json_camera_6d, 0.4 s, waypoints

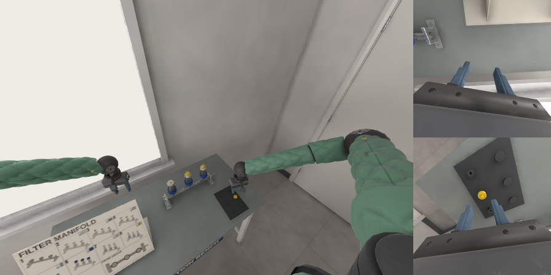R 198 349 909, 0 81 59, -96 16 -21, 42. L -472 299 777, 0 81 59, -96 16 -22, 54. Base. Camera 1711, 0 -81 -59
{"right": {"position": [0.198, 0.349, 0.909], "rotation": [0.266, 0.565, -0.781, -0.964, 0.157, -0.214], "gripper": 0.042}, "left": {"position": [-0.472, 0.299, 0.777], "rotation": [0.268, 0.566, -0.779, -0.963, 0.155, -0.219], "gripper": 0.054}, "base": [0.000, 0.000, 0.000]}

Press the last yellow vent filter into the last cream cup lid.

{"right": {"position": [0.201, 0.370, 0.922], "rotation": [0.266, 0.565, -0.781, -0.964, 0.158, -0.214], "gripper": 0.042}, "left": {"position": [-0.473, 0.299, 0.777], "rotation": [0.268, 0.566, -0.780, -0.964, 0.155, -0.218], "gripper": 0.054}, "base": [0.000, 0.000, 0.000]}
